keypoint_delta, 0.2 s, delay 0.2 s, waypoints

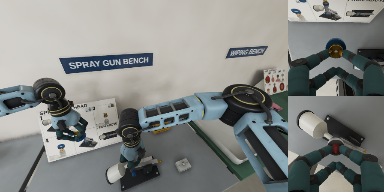R -41 448 204, 0 100 1, 65 0 76, 10, tips 19 -13 129, 19 13 131, -19 5 130, -19 -4 130. L -290 373 265, 0 100 0, 95 0 32, 18, tips 19 17 130, 19 -18 130, -19 -4 125, -19 5 125. Base. Camera 634, 0 55 84, 100 0 0

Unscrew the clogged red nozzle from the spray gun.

R504499517527501504473501496t499530481i500457463m500459460r500541460 L500500499485501496514500505t500469483i500546463m500530477r500470476 B501500500
